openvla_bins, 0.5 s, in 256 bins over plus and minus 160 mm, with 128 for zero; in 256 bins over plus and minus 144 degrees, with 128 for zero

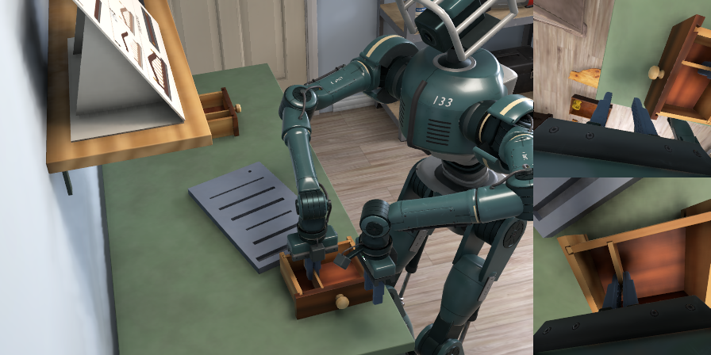R 111 230 1782, 5 81 59, 96 -20 20, 5. L 234 250 1622, 6 80 59, -28 -56 78, 36. Base. Camera 1281, -6 -81 -58

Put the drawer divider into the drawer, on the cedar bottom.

128 132 131 128 128 128 70 128 128 128 128 128 128 83 128 128 128
